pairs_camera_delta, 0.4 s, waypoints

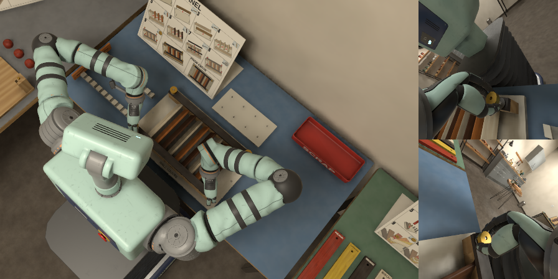R 6 188 1408, -5 31 95, -4 95 -32, 20, tips 13 22 104, 20 55 105, 5 55 105. L -265 -53 1456, -6 32 94, -2 -95 32, 20, tips 13 -22 104, 20 -56 105, 5 -55 105. Base. Camera 2305, 5 -32 -95

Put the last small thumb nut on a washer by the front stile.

R: position x=-1 y=+0 z=+1 grip=-15 thumb thumb_x=+0 thumb_y=+13 thumb_z=-4 index index_x=+0 index_y=-7 index_z=-2 middle middle_x=+0 middle_y=-5 middle_z=-2 | L: position x=+0 y=+3 z=+9 grip=-15 thumb thumb_x=+1 thumb_y=-9 thumb_z=-2 index index_x=-1 index_y=+7 index_z=-2 middle middle_x=+0 middle_y=+3 middle_z=-1 | base forward=+0 left=+0 turn_left=+0.0
